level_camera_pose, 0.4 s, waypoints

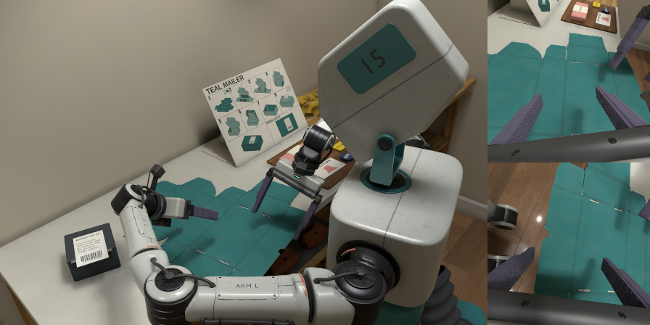R 52 753 905, -43 89 -17, -80 -29 52, 126. L -165 718 907, 46 65 60, 88 -23 -42, 100. Base. Camera 1606, -3 52 85, 100 5 0
R513688476457589483420471552126 L459680477546565560588477458100 B500500500

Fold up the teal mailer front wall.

L463685485539570560584499446100
